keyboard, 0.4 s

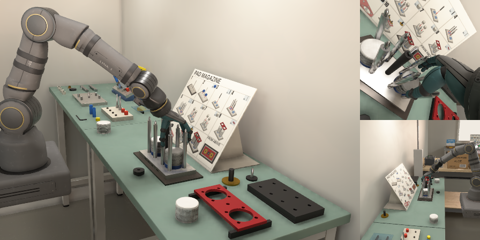R -6 389 1053, 0 100 -2, 89 1 45, 64, tips 12 0 104, 20 77 105, 5 77 105. Base. Camera 1340, 1 29 96, 100 -3 0

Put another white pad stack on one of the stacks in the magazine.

> d5 r58 s33 e4 z6
